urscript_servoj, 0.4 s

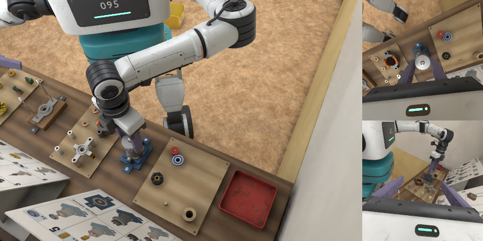R joints -21 59 53 118 -42 91 -57, 304 -285 223, 20 91 -36, 98 -17 11, 128. L joints 104 11 -95 86 -76 89 -157, 450 0 89, -1 0 -100, 78 63 -1, 49. Torso joints 256. Camera 842 119 788, -53 3 -85, 14 99 -6
servoj([-0.3710, 1.0334, 0.9295, 2.0681, -0.7310, 1.5815, -0.9976]) # right
rq_move(0) # right
servoj([1.8065, 0.1987, -1.6588, 1.5009, -1.3312, 1.5485, -2.7404]) # left
rq_move(158) # left
set_torso([0.256])

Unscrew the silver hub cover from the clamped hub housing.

servoj([1.8214, 0.1975, -1.6762, 1.5083, -1.3237, 1.5338, -2.4312]) # left
rq_move(178) # left
